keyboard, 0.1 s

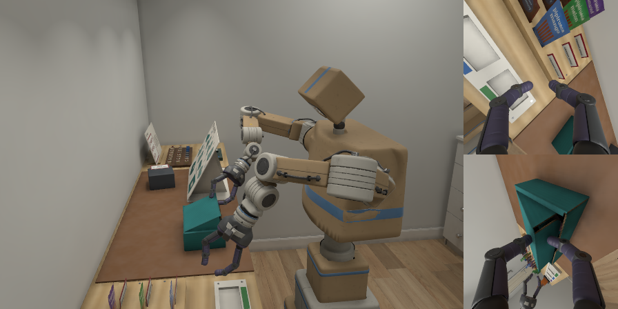R -73 581 1285, -61 60 -52, 68 73 4, 24, tips 0 -22 145, 0 19 146. L -65 568 836, -55 83 -6, -78 -49 39, 26, tips 0 22 146, 0 -21 146. Base. Camera 693, -1 30 95, 100 3 0

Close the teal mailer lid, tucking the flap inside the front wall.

R> d2 f2 k1 e1 l3 x13 index 0 1 0 L> a2 f1 s13 i2 q7 x1
